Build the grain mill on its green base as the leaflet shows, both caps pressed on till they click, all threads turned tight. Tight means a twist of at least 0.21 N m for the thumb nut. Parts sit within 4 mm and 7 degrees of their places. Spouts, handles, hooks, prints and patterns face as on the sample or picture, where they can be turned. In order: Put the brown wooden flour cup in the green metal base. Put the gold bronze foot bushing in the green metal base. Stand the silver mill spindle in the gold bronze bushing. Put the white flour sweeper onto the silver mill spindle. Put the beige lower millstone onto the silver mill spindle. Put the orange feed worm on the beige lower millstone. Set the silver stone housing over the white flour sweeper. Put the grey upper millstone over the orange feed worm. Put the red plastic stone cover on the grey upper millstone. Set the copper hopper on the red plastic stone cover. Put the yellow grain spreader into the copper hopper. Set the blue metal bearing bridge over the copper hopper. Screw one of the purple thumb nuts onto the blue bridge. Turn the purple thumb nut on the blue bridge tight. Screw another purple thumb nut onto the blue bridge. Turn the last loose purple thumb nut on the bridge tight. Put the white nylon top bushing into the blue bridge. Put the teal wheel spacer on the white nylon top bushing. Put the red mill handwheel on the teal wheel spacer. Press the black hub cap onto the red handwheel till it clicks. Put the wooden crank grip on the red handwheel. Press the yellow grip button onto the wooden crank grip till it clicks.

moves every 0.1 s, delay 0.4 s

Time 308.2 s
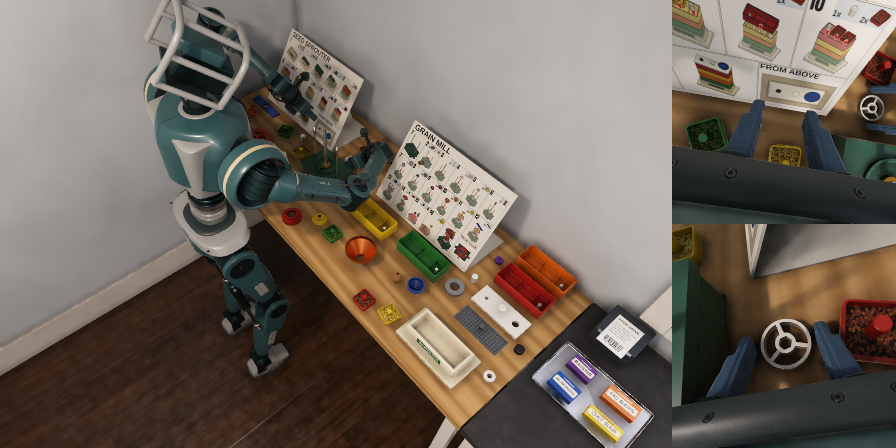C552 R516838586454570555577500564059e513777490 L479808612542585532560500420039e399728630

R500500500500500500490
R500500500500500500490
hold
hold
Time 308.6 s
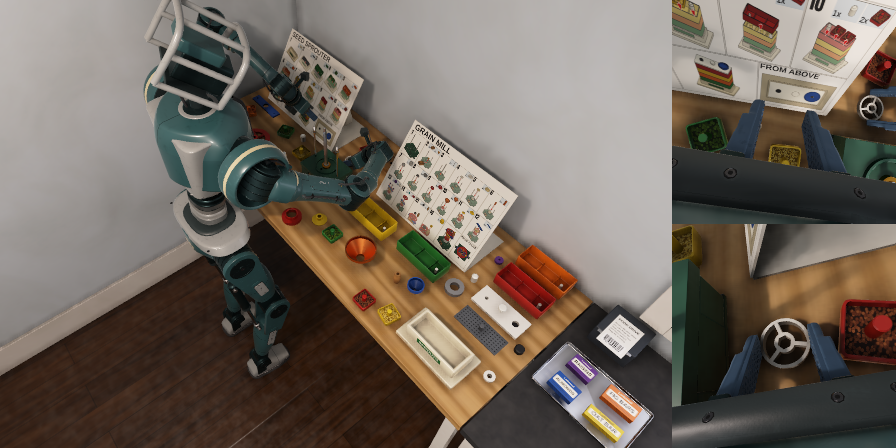C552 R516838586454570554577501564046e513776491 L479808612542585532560500420039e399728630

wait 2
R500488500
R500474500500501500500
R500459498500509499500
R499451496500518499500
R497443494500524500500
R496439494500526501500
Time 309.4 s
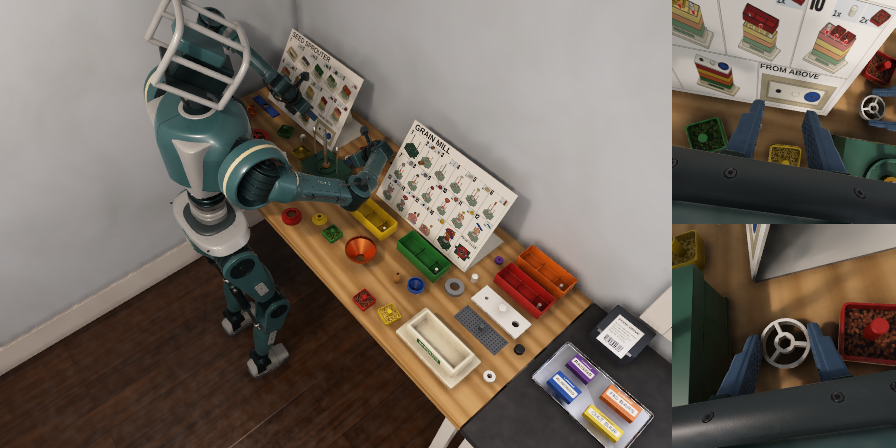C552 R515835586454570554577501564046e513776490 L479808612542585532560500420039e399728630

R495437493500528502500e514477474
R495437493500529501500e509483482
R496435492500529501500
R497433492501530500500
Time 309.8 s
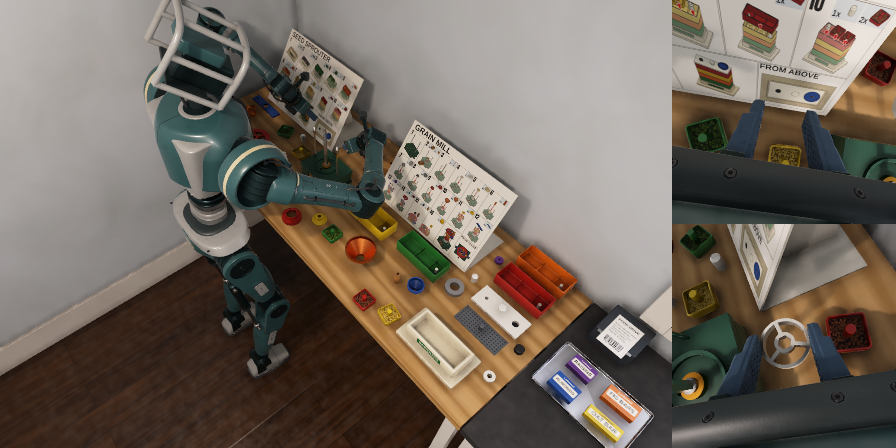C552 R515814584471571564591500542046e522768477 L479808612542585532560500420039e399728630

R497437490500531500500
R496443488500531501500
R495460487500528501500e503478519
R495481489500522501500e502482515
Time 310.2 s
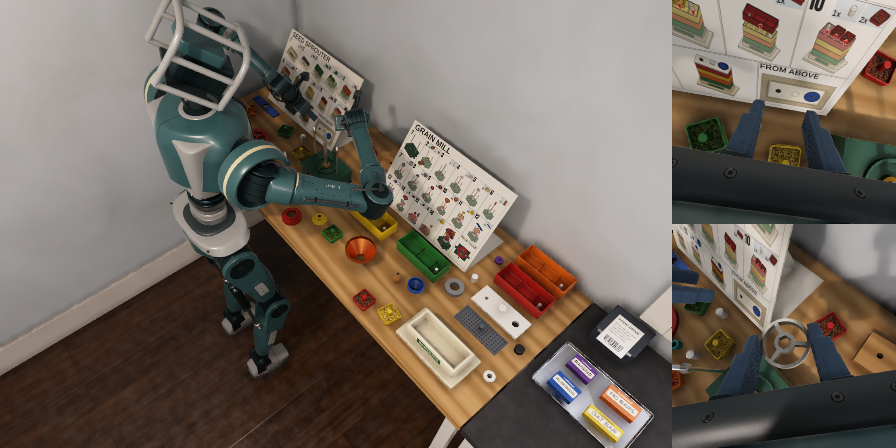C552 R513788581499571570600500502046e527759469 L479808612542585532560500420039e399728630

R497495493500513501500
R499500497
R499501499500501500500
hold
